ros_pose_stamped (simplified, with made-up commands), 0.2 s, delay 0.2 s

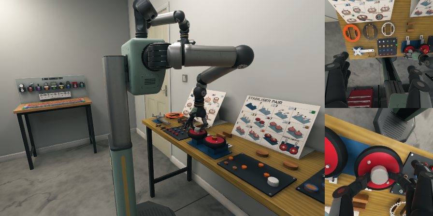R 355 -94 96, -2 4 -100, -52 85 4, 30, tips 0 -24 142, 23 78 145, 0 24 145, -23 77 145. L 430 225 528, 0 0 -100, 0 -100 0, 126, tips 0 76 145, 23 -74 147, 0 -74 147, -23 -74 147. Base. Camera -208 -980 495, 34 91 -24, 93 -36 -3
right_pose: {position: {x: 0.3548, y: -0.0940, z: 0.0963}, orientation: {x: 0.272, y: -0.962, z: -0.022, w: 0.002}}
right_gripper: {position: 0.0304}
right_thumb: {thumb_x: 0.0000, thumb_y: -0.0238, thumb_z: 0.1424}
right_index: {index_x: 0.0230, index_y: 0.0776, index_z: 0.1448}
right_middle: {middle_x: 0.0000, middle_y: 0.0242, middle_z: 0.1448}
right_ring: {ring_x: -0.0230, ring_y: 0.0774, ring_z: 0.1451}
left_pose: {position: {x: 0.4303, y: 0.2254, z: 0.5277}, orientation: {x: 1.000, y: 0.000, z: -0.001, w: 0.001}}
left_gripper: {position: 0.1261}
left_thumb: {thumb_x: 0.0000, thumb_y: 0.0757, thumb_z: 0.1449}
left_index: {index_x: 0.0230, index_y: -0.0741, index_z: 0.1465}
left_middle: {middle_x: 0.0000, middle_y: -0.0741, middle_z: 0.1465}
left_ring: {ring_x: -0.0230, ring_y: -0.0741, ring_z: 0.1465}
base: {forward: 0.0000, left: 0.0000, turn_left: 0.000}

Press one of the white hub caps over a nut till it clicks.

right_pose: {position: {x: 0.3549, y: -0.0940, z: 0.0998}, orientation: {x: 0.271, y: -0.962, z: -0.023, w: 0.004}}
right_gripper: {position: 0.0157}
right_thumb: {thumb_x: 0.0000, thumb_y: 0.0089, thumb_z: 0.1268}
right_index: {index_x: 0.0230, index_y: 0.0777, index_z: 0.1448}
right_middle: {middle_x: 0.0000, middle_y: -0.0245, middle_z: 0.1160}
right_ring: {ring_x: -0.0230, ring_y: 0.0784, ring_z: 0.1451}
left_pose: {position: {x: 0.4315, y: 0.2253, z: 0.5282}, orientation: {x: 1.000, y: 0.001, z: -0.001, w: 0.000}}
base: {forward: 0.0001, left: 0.0001, turn_left: 0.000}
